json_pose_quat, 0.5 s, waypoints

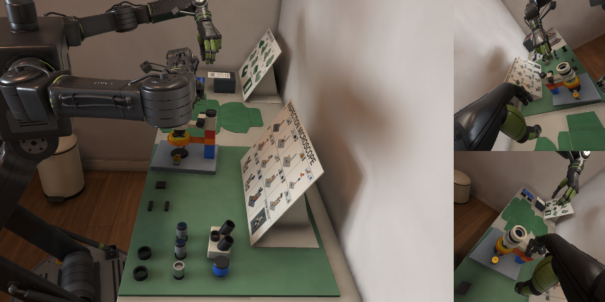R 426 -15 255, 4 -3 -100, 40 92 -1, 73, tips 15 2 125, 24 91 125, 6 91 125, -10 40 66, -21 39 59. L 569 290 313, 1 -18 -98, -9 98 -18, 51, tips 15 -14 124, 24 -80 125, 6 -80 125, -10 -41 66, -21 -39 59. Base. Camera 205 -1029 778, 28 79 -54, 95 -30 6
{"right": {"position": [0.426, -0.015, 0.255], "rotation": [0.024, 0.205, 0.978, -0.008], "gripper": 0.073, "thumb": [0.015, 0.002, 0.125], "index": [0.024, 0.091, 0.125], "middle": [0.006, 0.091, 0.125], "ring": [-0.010, 0.040, 0.066], "little": [-0.021, 0.039, 0.059]}, "left": {"position": [0.569, 0.290, 0.313], "rotation": [0.003, -0.044, 0.995, -0.090], "gripper": 0.051, "thumb": [0.015, -0.014, 0.124], "index": [0.024, -0.080, 0.125], "middle": [0.006, -0.080, 0.125], "ring": [-0.010, -0.041, 0.066], "little": [-0.021, -0.039, 0.059]}, "base": [0.000, 0.000, 0.000]}

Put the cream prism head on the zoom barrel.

{"right": {"position": [0.431, -0.150, 0.255], "rotation": [0.061, -0.099, 0.993, 0.005], "gripper": 0.074, "middle": [0.006, 0.090, 0.125], "little": [-0.021, 0.040, 0.060]}, "left": {"position": [0.569, 0.291, 0.313], "middle": [0.006, -0.079, 0.125]}}
